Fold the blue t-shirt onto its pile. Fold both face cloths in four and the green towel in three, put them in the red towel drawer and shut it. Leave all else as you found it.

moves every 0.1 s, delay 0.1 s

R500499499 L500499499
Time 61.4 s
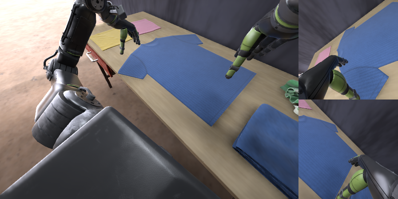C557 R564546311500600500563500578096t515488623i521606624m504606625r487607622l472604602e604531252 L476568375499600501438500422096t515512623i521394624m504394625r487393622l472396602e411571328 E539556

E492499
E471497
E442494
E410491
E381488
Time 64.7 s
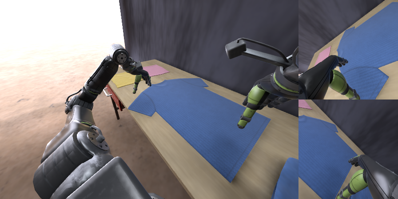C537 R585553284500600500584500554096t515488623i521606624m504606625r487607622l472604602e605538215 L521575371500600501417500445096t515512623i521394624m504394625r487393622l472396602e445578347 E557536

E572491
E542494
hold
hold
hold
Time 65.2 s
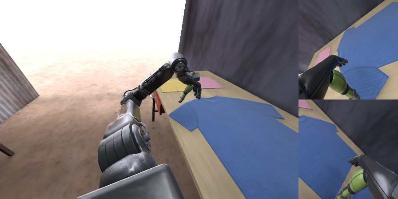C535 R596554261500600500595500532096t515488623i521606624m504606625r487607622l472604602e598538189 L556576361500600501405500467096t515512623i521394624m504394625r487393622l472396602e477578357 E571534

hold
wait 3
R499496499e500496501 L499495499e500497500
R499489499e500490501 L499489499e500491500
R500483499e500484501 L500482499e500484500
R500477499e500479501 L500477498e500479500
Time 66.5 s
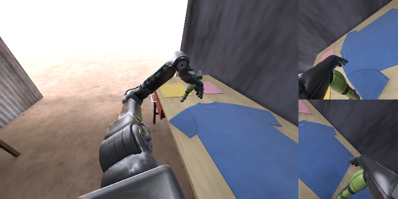C535 R596552260499600500595501531096t515488623i521606624m504606625r487607622l472604602e598537189 L556574361500600501405500468096t515512623i521394624m504394625r487393622l472396602e477577357 E572534

R500479499e500480501 L500479499e500481500
R500480498e500481501 L500479498e500481500
R499481498e500481501 L499480498e500482500
R499480498e500481501 L499480498e500482500
R499480499e500481501 L499481499e500483499
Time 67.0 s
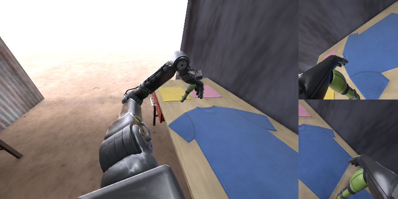C535 R596552260499600500595500531096t515488623i521606624m504606625r487607622l472604602e598536189 L556574361500600501405500468096t515512623i521394624m504394625r487393622l472396602e477576357 E572534

R499480499e500480501 L500479499e500481499
R499483499e501481500 L500481499e500483499
R500488498e501486500 L499487498e500489498
L499494498
hold
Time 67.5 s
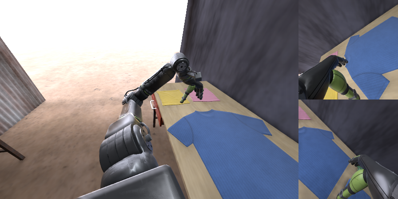C534 R596555260500600500595500531096t515488623i521606624m504606625r487607622l472604602e598539188 L556577361500600501405500468096t515512623i521394624m504394625r487393622l472396602e477579357 E572534

hold
R498497499
hold
hold
B497504499
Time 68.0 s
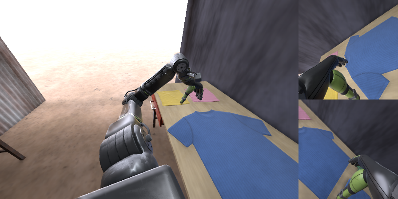C535 R596554260500600500595500531096t515488623i521606624m504606625r487607622l472604602e598538188 L556576361500600501405500468096t515512623i521394624m504394625r487393622l472396602e477579357 E572534

B491510496
B483517493
B477524491
B472530490
B467536488
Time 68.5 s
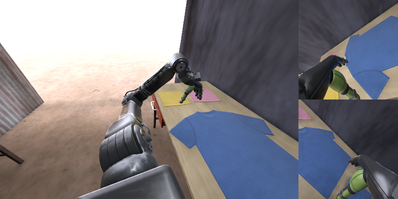C534 R595554261499600500595500531096t515488623i521606624m504606625r487607622l472604602e595538190 L555576361500600501405500468096t515512623i521394624m504394625r487393622l472396602e474579358 E572534

B462541485
B459545483
B457547483
B455549483
B454550482
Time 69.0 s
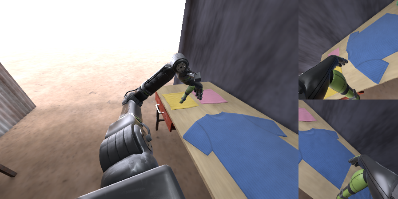C534 R596554261500600500595500531096t515488623i521606624m504606625r487607622l472604602e598538189 L556576361500600501405500468096t515512623i521394624m504394625r487393622l472396602e477579357 E572534

B454550482
B456547483
B458545484
B461542485
B465538486
